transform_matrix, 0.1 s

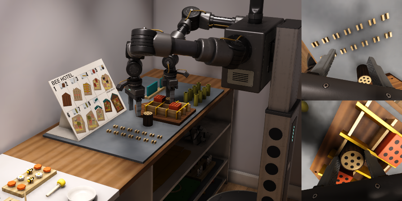R 452 32 836, 0 -1 -100, -71 71 0, 52. L 476 353 884, 0 0 -100, 83 -56 0, 68. Base. Camera -487 1998 1681, 44 -82 -36, -88 -47 0
right matrix: -0.705 -0.709 -0.001 0.452 -0.709 0.705 -0.007 0.032 0.006 -0.004 -1.000 0.836; gripper: 0.052
left matrix: 0.559 0.829 0.003 0.476 0.829 -0.559 -0.001 0.353 0.001 0.003 -1.000 0.884; gripper: 0.068
base: 0.000 0.000 0.000

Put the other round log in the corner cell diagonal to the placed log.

right matrix: -0.705 -0.709 -0.002 0.452 -0.709 0.705 -0.006 0.032 0.006 -0.003 -1.000 0.842; gripper: 0.062
left matrix: 0.559 0.829 0.003 0.476 0.829 -0.559 -0.001 0.347 0.001 0.003 -1.000 0.883
